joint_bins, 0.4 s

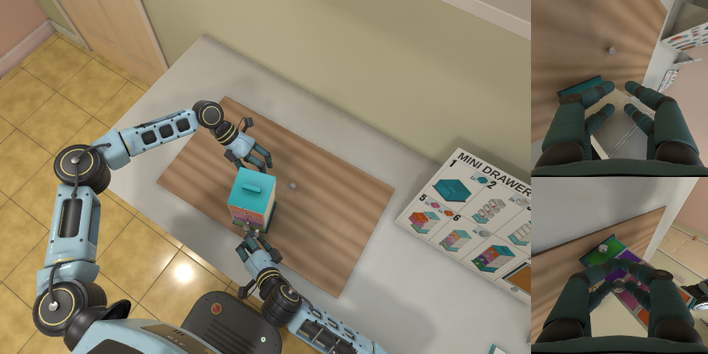R joints 50 41 -77 138 27 -59 11, 374 47 964, 45 64 -62, -10 72 68, 0, tips 18 -6 131, 19 7 130, -19 16 131, -19 -17 131. L joints 89 44 -99 74 137 -64 115, 557 123 984, -3 -72 -69, 18 -69 71, 12, tips 19 14 131, 19 -14 131, -19 -15 131, -19 15 131. Torso joints 707. Base. Camera 253 -72 1855, 31 19 -93, 51 -86 0

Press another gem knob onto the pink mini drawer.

133 110 124 123 124 118 123 1 128 128 128 128 128 128 128 128 128 128 128 128 128 128 128 128 128 128 128 30 128 128 128 128 128 128 128 128 128 128 128 128 128 128 128 128
